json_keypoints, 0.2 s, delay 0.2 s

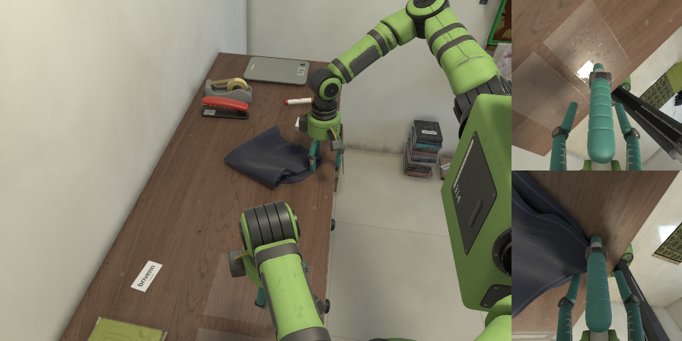R 354 -387 12, -9 3 -100, -59 -81 3, 69. L 420 105 132, 0 -34 -94, -21 -92 33, 75. Camera 371 559 769, 13 -75 -65, -98 -18 1
{"right": {"points": [364.3, -391.3, 131.9, 379.7, -351.4, 11.3, 327.7, -423.5, 13.6]}, "left": {"points": [419.7, 146.0, 245.0, 410.1, 61.4, 148.1, 429.7, 148.8, 116.3]}}

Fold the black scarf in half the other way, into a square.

{"right": {"points": [374.4, -384.2, 132.6, 383.0, -346.8, 12.3, 337.0, -410.6, 15.0]}, "left": {"points": [420.7, 146.2, 244.6, 410.8, 61.6, 147.7, 430.3, 148.9, 115.9]}}
